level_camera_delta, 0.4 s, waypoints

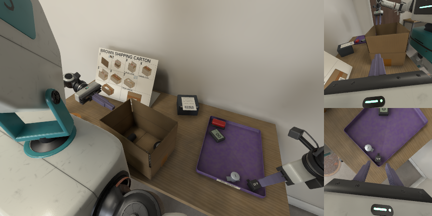R 388 517 219, -5 98 20, 96 0 27, 58. L -235 507 559, 85 31 -42, -44 0 -90, 0. Base. Camera 642, 2 67 74, 100 -3 0

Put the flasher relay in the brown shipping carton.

R496586520500499500500 L500500500500500500501 B500500500
